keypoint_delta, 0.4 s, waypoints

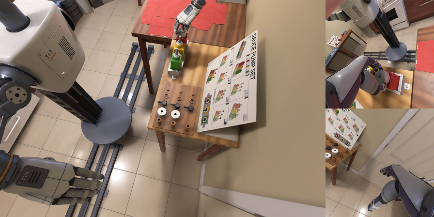R -229 433 13, 0 100 0, 97 0 -23, 96, tips 15 -12 123, 21 106 124, 4 106 125, -13 107 122, -28 104 102. L 85 642 731, 0 100 -1, 87 1 49, 36, tips 15 -21 124, 24 -72 125, 6 -71 125, -10 -43 56, -22 -41 51. Base. Camera 1626, -3 92 40, 100 3 0

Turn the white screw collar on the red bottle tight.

R499500500501500500501499500t500500500 L500500499493500472508501536t500483496i499510498m500507498r500500500l501501501 B500500500
